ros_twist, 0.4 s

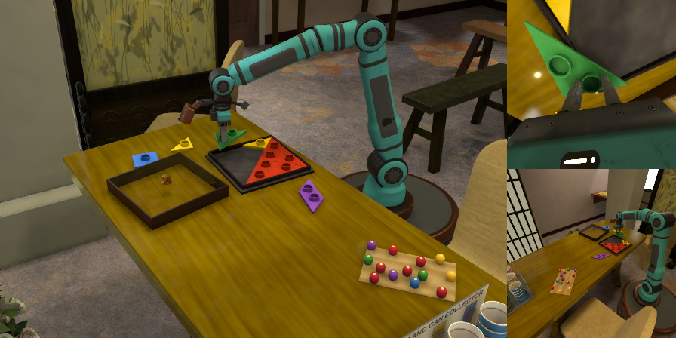R 658 -325 79, 0 -1 -100, 45 89 -1, 34. Base. Camera 1700 1205 1041, -53 -68 -51, -79 61 0

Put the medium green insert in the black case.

twist: {linear: {x: 0.069, y: 0.112, z: 0.000}, angular: {x: 0.02, y: 0.01, z: 0.60}}
gripper: {position: 0.026}
cmd_vel: {linear: {x: 0.000, y: 0.000}, angular: {z: 0.000}}
